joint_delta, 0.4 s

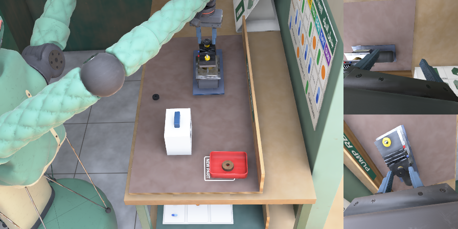R joints 121 -20 -102 60 -54 86 160, 664 461 189, 0 0 -100, -100 -9 0, 42. L joints 16 114 -1 111 117 -96 19, 533 619 237, 0 0 -100, 0 100 0, 110. Torso joints 473. Camera 1005 -724 1125, -27 62 -73, 95 31 -9

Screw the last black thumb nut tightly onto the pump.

R517520519524504514467500 L500500501500500500500500
